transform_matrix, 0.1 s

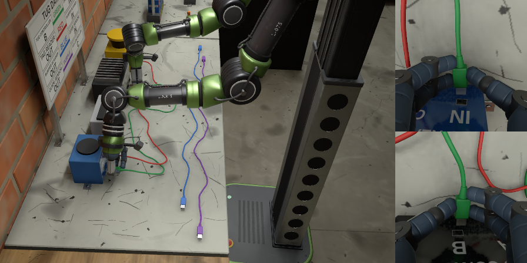R 575 -111 47, -2 9 -100, -23 97 9, 9, tips 0 -12 143, 12 14 145, -12 14 146. L 545 339 47, 1 -9 -100, 7 99 -9, 9, tips 0 13 143, 12 -13 145, -12 -13 145. Base. Camera 266 1129 925, 4 -75 -66, -100 -8 4
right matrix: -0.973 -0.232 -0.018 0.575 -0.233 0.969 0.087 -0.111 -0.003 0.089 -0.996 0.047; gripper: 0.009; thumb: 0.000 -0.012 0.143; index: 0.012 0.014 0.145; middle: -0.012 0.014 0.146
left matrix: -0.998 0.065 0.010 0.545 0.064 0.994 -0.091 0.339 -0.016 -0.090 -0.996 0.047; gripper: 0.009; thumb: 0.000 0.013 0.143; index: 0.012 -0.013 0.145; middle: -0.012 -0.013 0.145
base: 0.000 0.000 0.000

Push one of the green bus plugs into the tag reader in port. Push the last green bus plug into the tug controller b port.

right matrix: -0.974 -0.227 -0.013 0.585 -0.227 0.969 0.099 -0.113 -0.010 0.099 -0.995 0.049; gripper: 0.000; thumb: 0.000 -0.001 0.138; index: 0.012 0.004 0.141; middle: -0.012 0.001 0.140
left matrix: -0.997 0.073 0.008 0.554 0.072 0.994 -0.079 0.339 -0.014 -0.078 -0.997 0.048; gripper: 0.000; thumb: 0.000 0.003 0.139; index: 0.012 -0.003 0.141; middle: -0.012 -0.003 0.141
